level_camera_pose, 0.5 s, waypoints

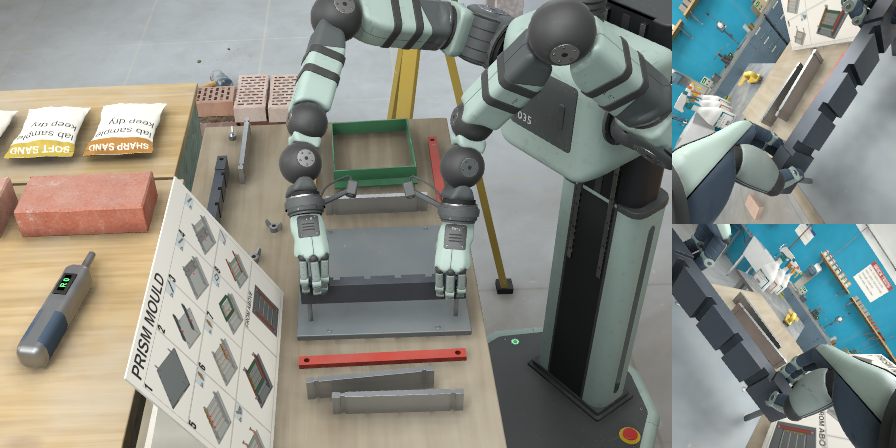R -72 971 1054, 2 98 -21, 11 -21 -97, 14, tips 12 23 104, 16 50 105, 5 50 105, -11 49 102. L 130 985 1053, 0 100 6, 17 -6 98, 14, tips 12 -24 104, 18 -51 105, 4 -49 105, -11 -47 102. Base. Camera 1065, -3 63 78, 100 5 0
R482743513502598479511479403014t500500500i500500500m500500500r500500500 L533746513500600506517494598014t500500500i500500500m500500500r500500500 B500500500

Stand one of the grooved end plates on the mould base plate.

R482743514502598478511478403000t506540478i501479490m499487494r501491496 L532747514500600507517493598000t501460477i499524488m500510495r502509496
